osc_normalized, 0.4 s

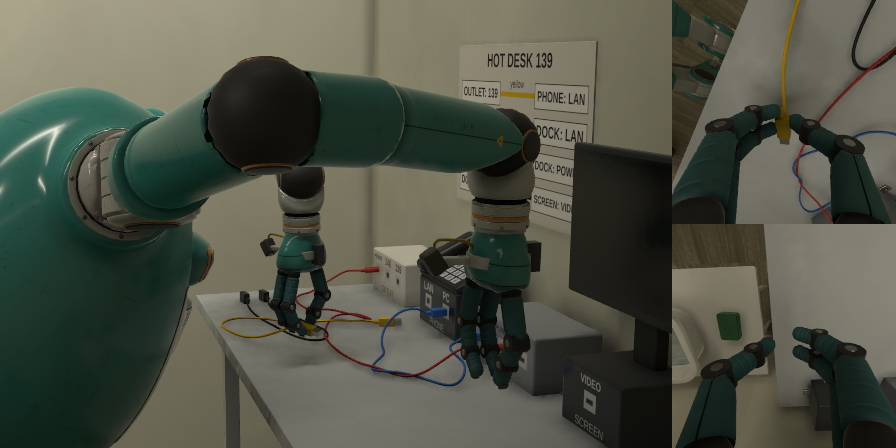R 416 -418 154, -1 1 -100, -2 100 1, 19, tips 0 -18 145, 12 17 147, -12 17 147. L 352 132 60, 1 0 -100, 85 52 1, 8, tips 0 13 143, 12 -11 144, -12 -14 145. Base. Camera -21 -1316 471, 28 95 -17, 96 -28 0

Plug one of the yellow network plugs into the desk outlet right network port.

[0.000, 0.000, 0.000, 0.000, 0.000, 0.000, 0.70, 0.000, 0.000, 0.000, 0.000, 0.000, 0.000, 0.000, 0.000, 0.000, 0.553, 0.341, 0.137, 0.191, -0.207, 0.522, 1.00, 0.000, -0.007, -0.001, 0.000, 0.006, 0.002, 0.000, 0.000, 0.000, 0.000, 0.000, 0.000]
